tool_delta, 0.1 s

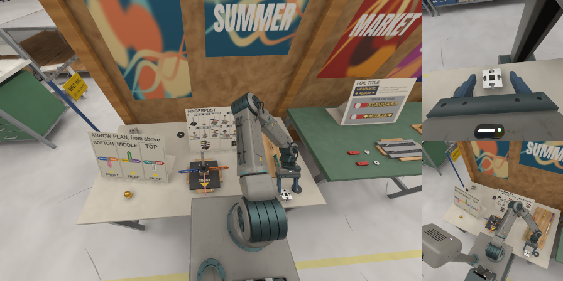R 408 759 247, 4 69 -72, -100 0 -6, 77. Base. Camera 833, 0 80 61, 100 0 0

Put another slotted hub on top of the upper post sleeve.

R490499519501500500500 B500500500
